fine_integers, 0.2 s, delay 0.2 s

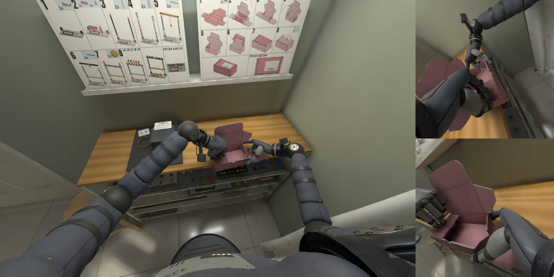R 494 -249 848, -13 84 -53, 99 15 0, 94, tips 17 -8 124, 24 104 124, 6 99 125, -10 43 56, -22 42 51. L 467 -112 888, 3 -4 -100, -12 99 -5, 5, tips 15 -25 124, 21 -41 119, 6 -48 120, -10 -40 66, -21 -39 60. Base. Head -9 49. Camera 121 -12 1422, 65 -10 -75, -15 -99 0
49415,-24854,84797,-14653,-17058,-8119,9425,1702,-779,12355,2437,10383,12404,605,9910,12549,-1030,4275,5605,-2203,4206,5089,46717,-11167,88800,-1867,31109,-708,480,1498,-2456,12444,2074,-4119,11915,575,-4751,11988,-1027,-4013,6612,-2146,-3912,6002,0,0,0,-1518,8517

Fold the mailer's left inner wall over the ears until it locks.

49726,-24920,84612,-14651,-17039,-8075,7770,1493,-416,12451,2446,9779,12611,631,9685,12577,-1066,4225,5588,-2163,4207,5080,46819,-10241,86009,-1900,31265,-1115,979,1537,-3048,12358,2345,-5006,12465,626,-5087,12495,-1037,-4025,6612,-2095,-3893,5966,-1,0,2,-1496,8502
